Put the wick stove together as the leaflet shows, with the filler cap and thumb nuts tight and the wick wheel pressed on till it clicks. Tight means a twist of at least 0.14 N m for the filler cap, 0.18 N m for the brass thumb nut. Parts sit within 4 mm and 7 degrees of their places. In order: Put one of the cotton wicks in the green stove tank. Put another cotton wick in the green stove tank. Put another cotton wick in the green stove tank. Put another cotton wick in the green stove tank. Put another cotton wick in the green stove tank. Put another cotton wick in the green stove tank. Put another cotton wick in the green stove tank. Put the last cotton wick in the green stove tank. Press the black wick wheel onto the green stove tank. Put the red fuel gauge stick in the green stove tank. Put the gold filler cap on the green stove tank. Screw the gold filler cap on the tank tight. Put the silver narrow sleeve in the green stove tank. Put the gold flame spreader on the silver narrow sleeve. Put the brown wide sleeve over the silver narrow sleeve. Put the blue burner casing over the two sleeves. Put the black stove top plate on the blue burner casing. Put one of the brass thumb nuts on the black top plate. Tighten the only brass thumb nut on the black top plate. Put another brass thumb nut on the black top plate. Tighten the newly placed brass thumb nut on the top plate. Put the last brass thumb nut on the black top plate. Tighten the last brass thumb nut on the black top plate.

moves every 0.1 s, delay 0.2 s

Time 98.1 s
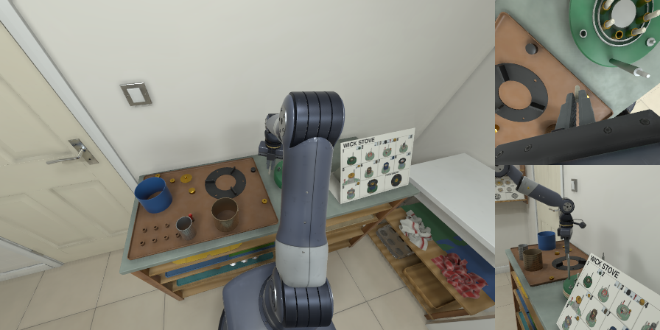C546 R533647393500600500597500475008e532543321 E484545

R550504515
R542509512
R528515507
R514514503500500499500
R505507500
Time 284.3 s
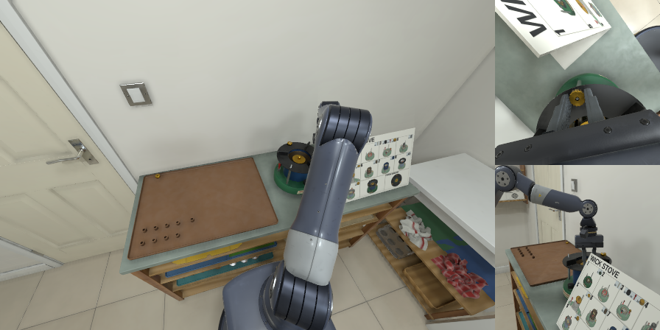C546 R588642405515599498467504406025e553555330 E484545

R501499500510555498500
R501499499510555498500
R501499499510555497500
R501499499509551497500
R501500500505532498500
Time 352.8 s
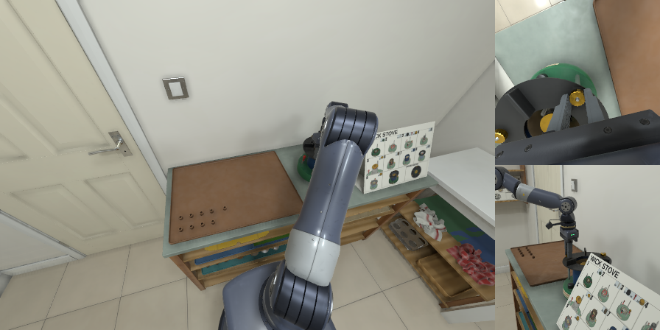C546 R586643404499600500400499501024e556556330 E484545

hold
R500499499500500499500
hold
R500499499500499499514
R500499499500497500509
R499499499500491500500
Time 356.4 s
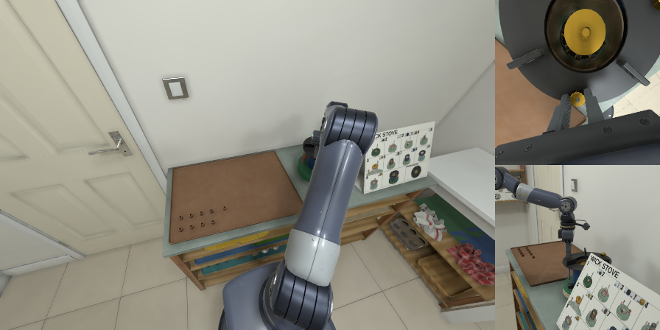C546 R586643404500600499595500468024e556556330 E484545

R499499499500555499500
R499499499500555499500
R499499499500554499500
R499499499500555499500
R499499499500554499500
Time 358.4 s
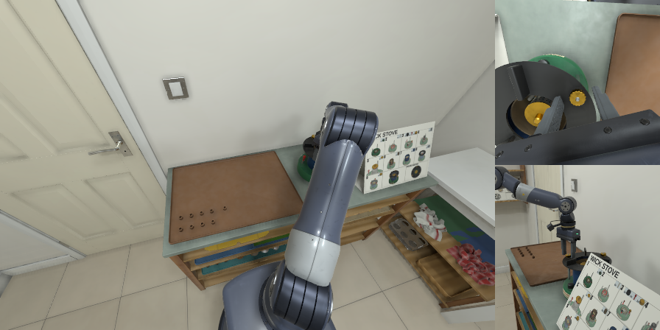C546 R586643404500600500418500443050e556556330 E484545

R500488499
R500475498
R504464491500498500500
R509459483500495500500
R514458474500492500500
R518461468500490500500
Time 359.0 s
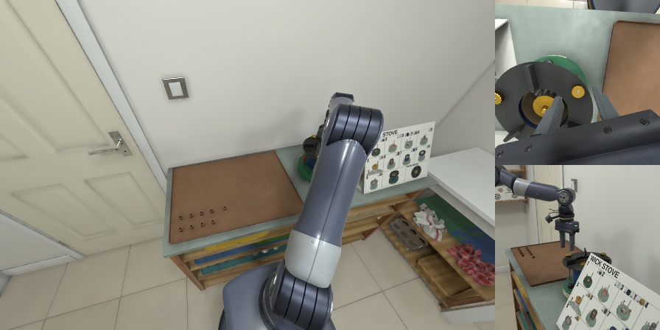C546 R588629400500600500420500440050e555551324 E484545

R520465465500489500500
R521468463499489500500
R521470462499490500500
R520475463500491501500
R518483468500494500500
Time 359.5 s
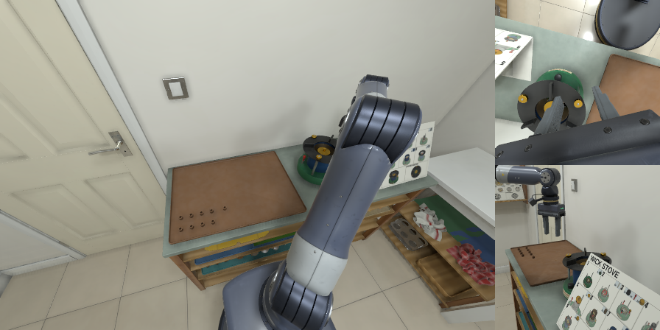C546 R597612384500600500432500427050e555542312 E484545

R513494477499497500500
R506499488499498500500
hold
hold
hold
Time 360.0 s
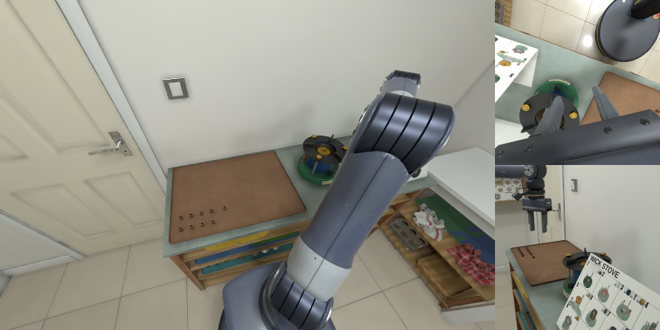C546 R604606372500600500438500421050e556538303 E484545

hold
hold
R500500500
hold
hold
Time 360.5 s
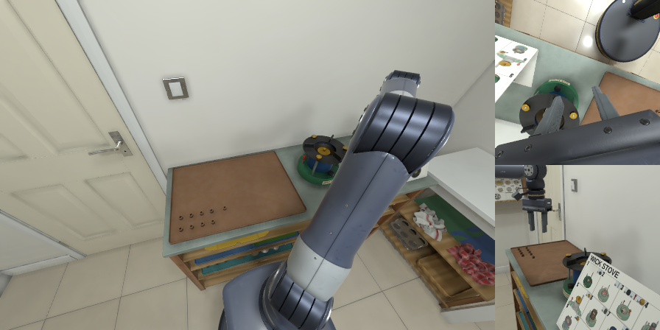C546 R604606372500600499438500421050e556538303 E484545

hold
hold
hold
hold
hold
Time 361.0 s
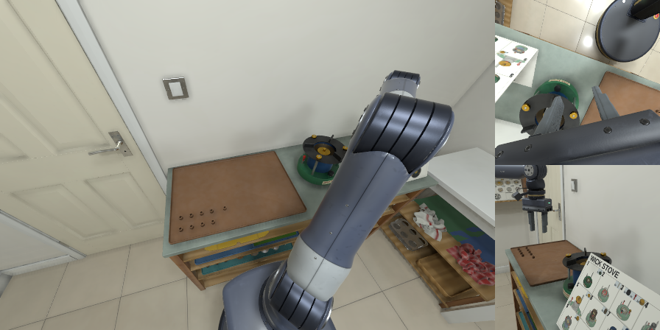C546 R604606372500600499438500421050e556538303 E484545

done
